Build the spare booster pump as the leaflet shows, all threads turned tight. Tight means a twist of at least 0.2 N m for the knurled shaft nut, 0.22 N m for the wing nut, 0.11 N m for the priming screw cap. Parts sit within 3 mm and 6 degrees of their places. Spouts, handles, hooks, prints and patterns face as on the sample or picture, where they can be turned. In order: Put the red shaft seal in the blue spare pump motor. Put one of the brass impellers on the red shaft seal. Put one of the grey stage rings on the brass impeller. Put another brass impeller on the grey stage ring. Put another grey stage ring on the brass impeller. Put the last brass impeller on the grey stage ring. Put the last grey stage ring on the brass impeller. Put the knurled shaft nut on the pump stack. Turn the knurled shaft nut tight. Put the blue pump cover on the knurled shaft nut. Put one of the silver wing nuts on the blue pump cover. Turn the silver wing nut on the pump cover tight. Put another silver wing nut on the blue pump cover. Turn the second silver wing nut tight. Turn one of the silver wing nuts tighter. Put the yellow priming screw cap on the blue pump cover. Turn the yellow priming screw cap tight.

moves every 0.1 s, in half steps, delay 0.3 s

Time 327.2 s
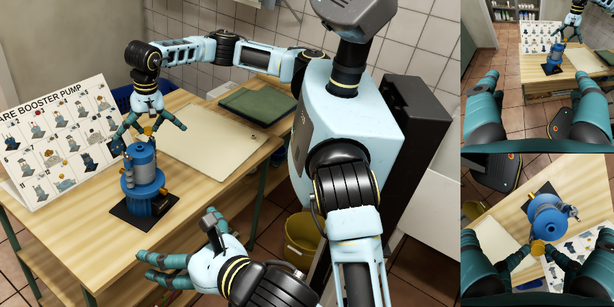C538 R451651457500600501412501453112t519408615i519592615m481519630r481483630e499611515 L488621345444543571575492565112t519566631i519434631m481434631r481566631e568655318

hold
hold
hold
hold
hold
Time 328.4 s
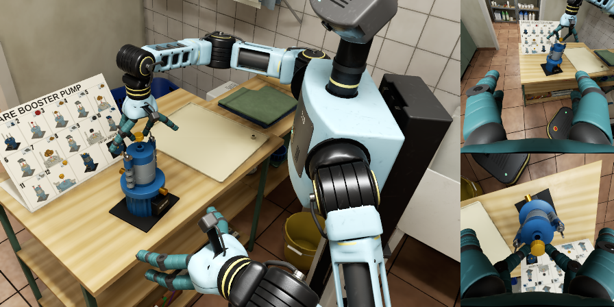C538 R450651454499600501421500439112t519408615i519592615m481519630r481483630e498610512 L488621346444543571576492565112t519566631i519434631m481434631r481566631e568655318

R502528507
R502524505
R503518503
R504514501
R503510503
hold
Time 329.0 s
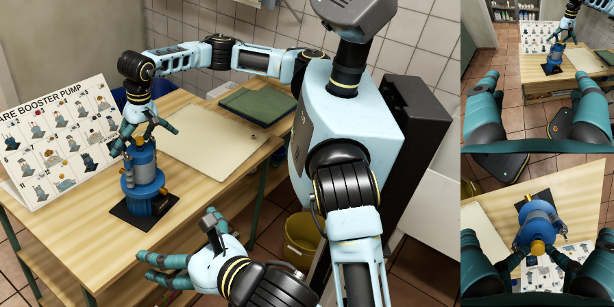C538 R450656455499600501421500439112t519408615i519592615m481519630r481483630e499613512 L488621346444543571576492565112t519566631i519434631m481434631r481566631e568655318

hold
hold
R501494503
R501480503
R502470501
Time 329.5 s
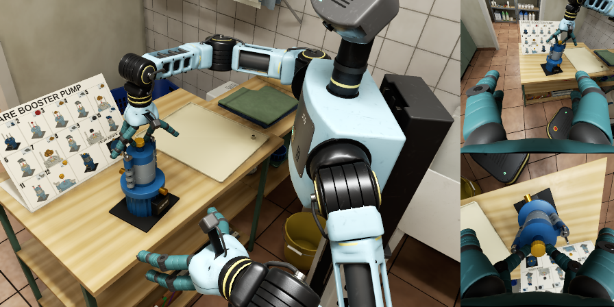C538 R450657454499600501421500439112t519408615i519592615m481519630r481484629e499613513 L488621345444543571576492565112t519566631i519434631m481434631r481566631e568655318

R503464497
R505474498
hold
R502496501
hold
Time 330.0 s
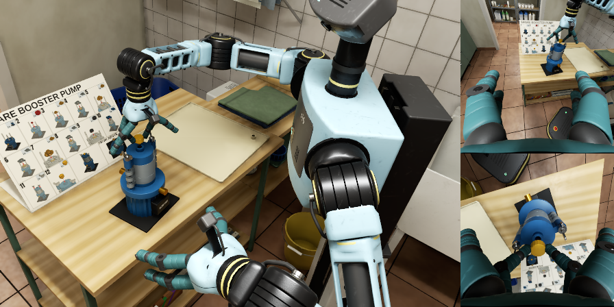C538 R450652454499600501421500439112t519408615i519592615m481519630r481483629e498610512 L488621346444543571576492565112t519566631i519434631m481434631r481566631e568655318

hold
hold
hold
R501512504
R501526504
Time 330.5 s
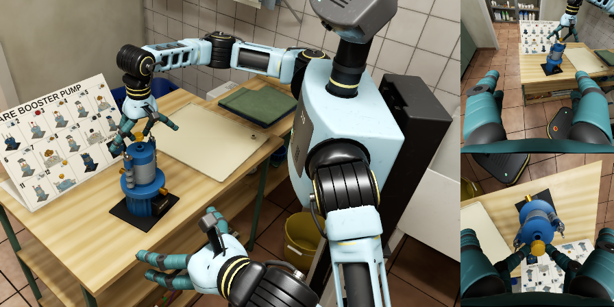C538 R450651454499600501421500439112t519408615i519592615m481519630r481483629e498610512 L488621345444543571576492565112t519566631i519434631m481434631r481566631e568655318

R501530504
R501524504
R503518503
R503514503
hold
R501508503
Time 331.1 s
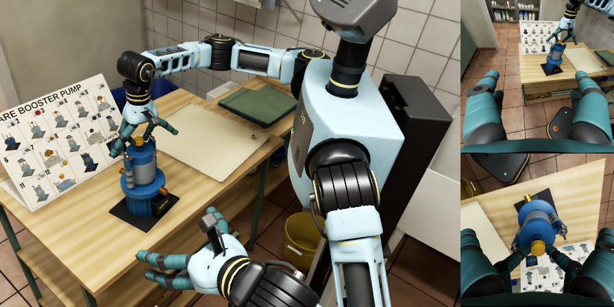C538 R449656454500600501421500439112t519408615i519592615m481519630r481483629e498613512 L488621346444543571576492565112t519566631i519434631m481434631r481566631e568655318

hold
hold
R501492504
R501480504
R502470501
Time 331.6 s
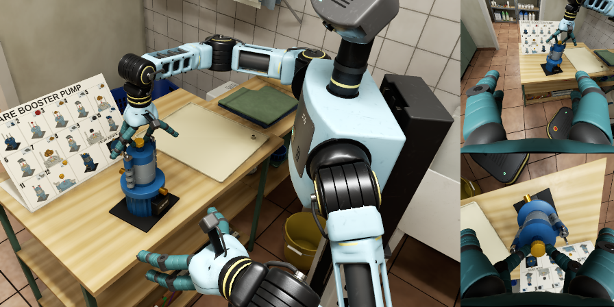C538 R450657454499600501421500439112t519408615i519592615m481519630r481483629e498613512 L488621345444543571576492565112t519566631i519434631m481434631r481566631e568655318

R504466499
R507474498
hold
hold
R501498503
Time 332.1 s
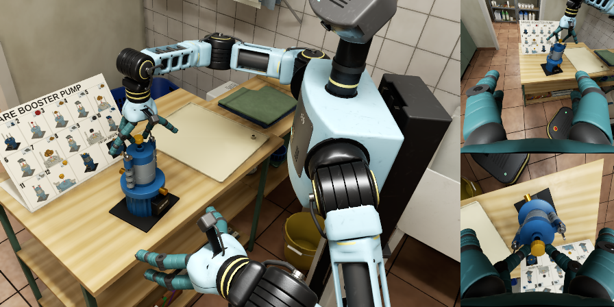C538 R449652454499600501421500439112t519408615i519592615m481519630r481483629e498610512 L488621346444543571576492565112t519566631i519434631m481434631r481566631e568655318

hold
hold
hold
R501512503
R501526504
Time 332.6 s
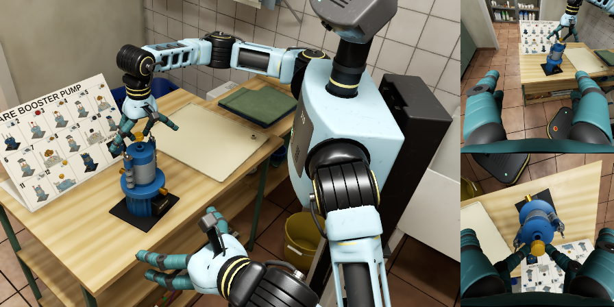C538 R450651454499600501421500439112t519408615i519592615m481519630r481483629e498610512 L488621346444543571576492565112t519566631i519434631m481434631r481566631e568655318

R500530506
R501526504
R503518503
R504514501
hold
R501508503
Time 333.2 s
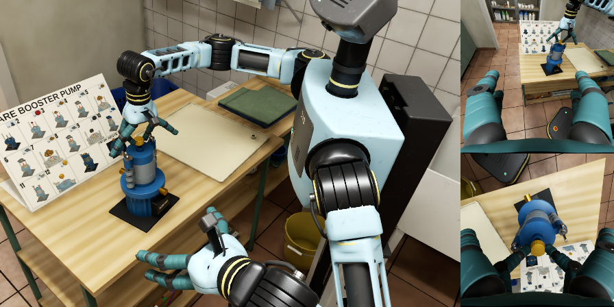C538 R449656454500600501421500439112t519408615i519592615m481519630r481483629e498613512 L488621346444543571576492565112t519566631i519434631m481434631r481566631e568655318

hold
hold
R501492504
R501480504
R501470503
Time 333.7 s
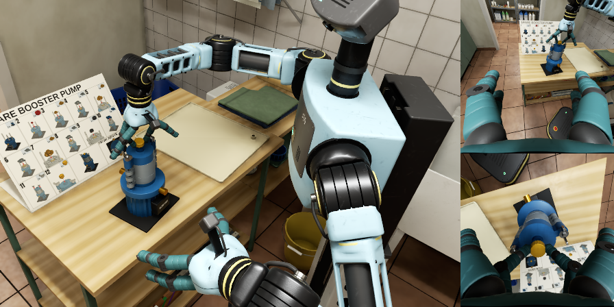C538 R450657454499600501421500439112t519408615i519592615m481519630r481483629e498613512 L488621345444543571576492565112t519566631i519434631m481434631r481566631e568655318

R504464499
R507474498
hold
hold
R501498503
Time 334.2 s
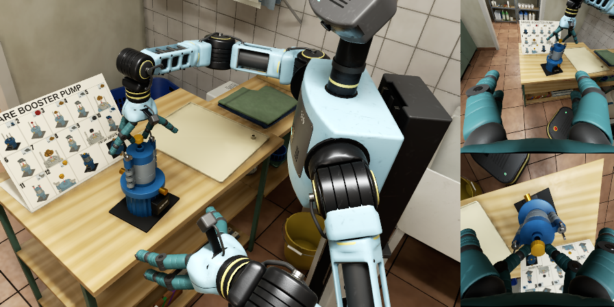C538 R449652454499600501421500439112t519408615i519592615m481519630r481483629e498610512 L488621346444543571576492565112t519566631i519434631m481434631r481566631e568655318

hold
hold
hold
R515498522500526500500
R526498545500556500500
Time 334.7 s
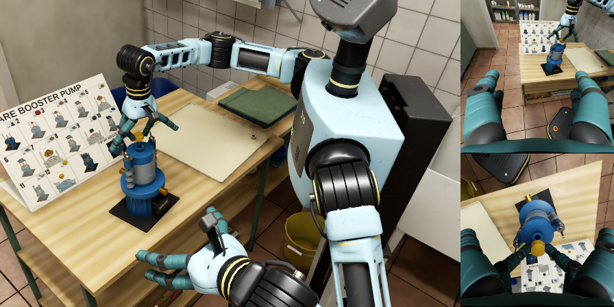C538 R450651454499600501421500439112t519408615i519592615m481519630r481483629e498610512 L488621346444543571576492565112t519566631i519434631m481434631r481566631e568655318

R540498567500584500500
R547498578500598500500
R552500582500604500500
R552502580500608500500
R555506579500608500500
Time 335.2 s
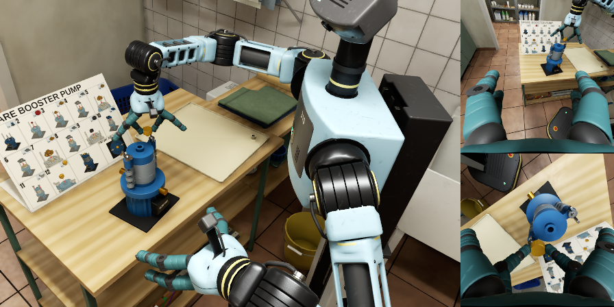C538 R455651463499600501403499478112t519408615i519592615m481519630r481483629e503611521 L488621346444543571576492565112t519566631i519434631m481434631r481566631e568655318

R555508579498608499500
R557510579498608499500
R558512577500608500500
R558514577501608498500
R558516576501608498500
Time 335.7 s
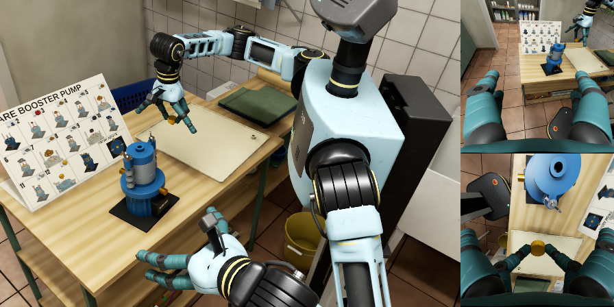C538 R467652481499600500418499557112t519408615i519592615m481519630r481483629e517613537 L488621346444543571576492565112t519566631i519434631m481434631r481566631e568655318

R559518574500608500500
R560520572500608500500
R562524571500608500500
R562526571499606497500
R563528569498606499500
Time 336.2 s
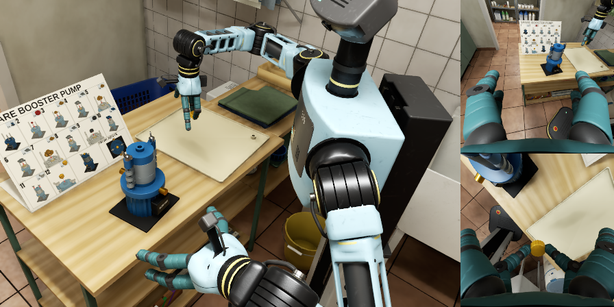C538 R479656497499600500487499599112t519408615i519592615m481519630r481483629e536613549 L488621346444543571576492565112t519566631i519434631m481434631r481566631e568655318

R563530567500606500500
R566534566500608500500
R568536566501608498500
R569538564501608498500e596478498
R569540562500608500500
